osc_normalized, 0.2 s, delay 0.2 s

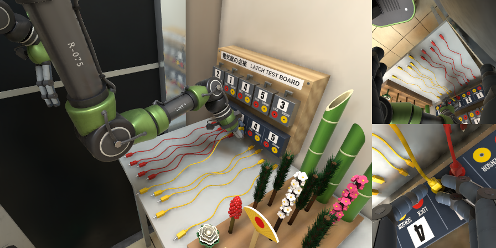R 370 -647 901, 48 -56 -68, 87 19 46, 14, tips 0 -18 145, 12 18 146, -12 9 143. L 309 -91 1113, 8 -21 -97, 96 -26 14, 126, tips 0 75 145, 12 -74 147, -12 -74 147. Base. Camera -282 -404 1370, 83 -4 -56, -5 -100 0

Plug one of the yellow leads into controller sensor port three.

[-0.016, 0.040, -0.008, -0.044, 0.032, -0.040, 0.61, 0.000, 0.000, 0.000, 0.000, 0.000, 0.000, 0.000, 0.019, 0.002, 0.000, 0.000, 0.000, 0.000, 0.000, 0.000, -1.00, 0.000, 0.000, 0.000, 0.000, 0.000, 0.000, 0.000, 0.000, 0.000, 0.000, 0.000, 0.000]
